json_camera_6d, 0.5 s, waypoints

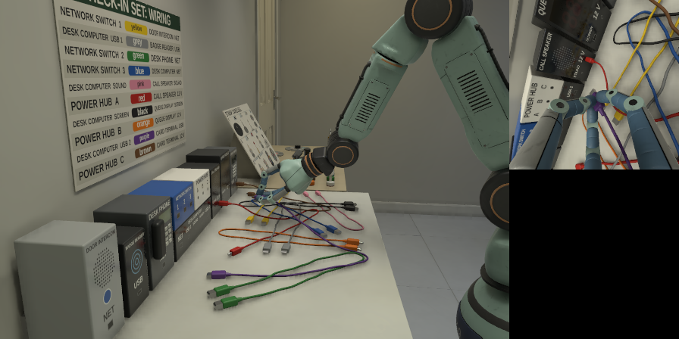R 19 66 1086, -76 47 45, 50 86 -5, 7, tips 0 -4 144, 13 4 145, -15 5 145. Base. Camera 381, -1 -98 -22
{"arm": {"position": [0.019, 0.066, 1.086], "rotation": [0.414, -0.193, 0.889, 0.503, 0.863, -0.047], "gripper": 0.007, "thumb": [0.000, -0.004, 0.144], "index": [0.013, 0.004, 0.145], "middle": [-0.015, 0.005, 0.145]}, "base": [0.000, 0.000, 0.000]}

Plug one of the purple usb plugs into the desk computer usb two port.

{"arm": {"position": [-0.011, 0.071, 1.144], "rotation": [0.412, -0.200, 0.889, 0.503, 0.863, -0.039], "gripper": 0.000, "thumb": [0.000, 0.000, 0.142], "index": [-0.005, -0.001, 0.135], "middle": [0.002, 0.000, 0.136]}, "base": [0.000, 0.000, 0.000]}
